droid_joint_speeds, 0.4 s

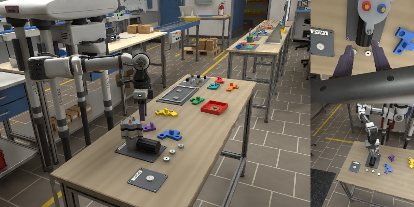R joints 73 99 -83 120 101 -92 14, 643 -89 175, 0 -1 -100, -56 83 0, 33. Torso joints 662. Base. Camera 1315 -788 628, -60 70 -39, 76 64 -4

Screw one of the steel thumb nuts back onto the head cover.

[-0.46, -0.19, -0.24, -0.67, -0.25, 0.07, -1.87, 0.70, -0.008, 0.000, 0.000, 0.000]
